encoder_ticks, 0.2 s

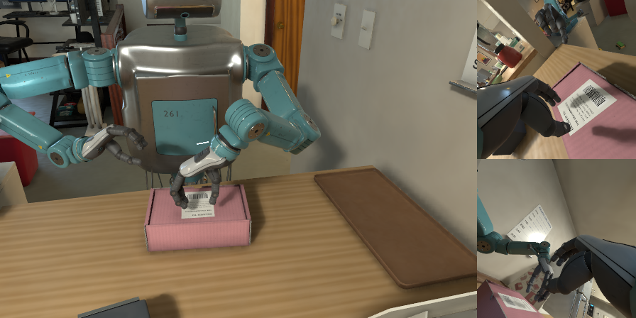R joints 92 77 -121 134 67 43 -2, 407 -123 179, 43 83 -34, 26 25 93, 40, tips 15 19 125, 24 74 125, 6 75 125. L joints 74 14 -46 83 78 -89 -37, 532 11 113, 1 0 -100, 4 100 0, 47, tips 13 -16 125, 21 -77 126, 4 -79 126. Torso joints 216. Base. Camera 1239 -19 593, -87 15 -47, 16 99 1
3100,2926,675,3570,2809,2539,2029,40,15,19,125,24,74,125,6,75,125,2895,2204,1521,2995,2939,1030,1627,47,13,-16,125,21,-77,126,4,-79,126,216,0,0,2048

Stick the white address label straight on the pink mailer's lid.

3099,2926,674,3570,2809,2540,2028,40,16,19,125,24,74,125,6,75,125,2918,2245,1555,3015,2980,984,1626,51,15,-14,125,21,-80,125,4,-80,126,216,0,0,2048
